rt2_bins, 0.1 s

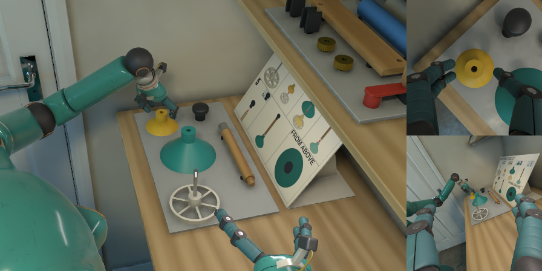R 358 -239 303, 49 87 -10, 81 -49 -32, 126, tips 0 -75 146, 12 74 147, -12 74 147. L 585 377 70, 39 18 -90, 36 -93 -3, 63, tips 0 41 146, 12 -39 147, -12 -39 147. Base. Camera -92 -597 944, 51 59 -63, 77 -63 3

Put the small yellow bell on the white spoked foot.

0 128 128 128 128 128 128 0 128 128 128 128 128 128 128 128 128 129 128 124 128 128 128 160 128 125 128 128 131 128 128 131 128 128 128 128
